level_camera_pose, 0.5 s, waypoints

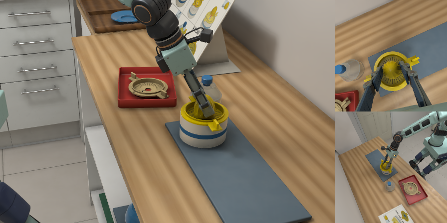R 101 555 981, 46 88 5, 14 -1 -99, 52. Camera 1526, 1 51 86, 100 -2 0
R525639495546588505514499401052

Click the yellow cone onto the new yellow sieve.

R526643495546588505514499401042
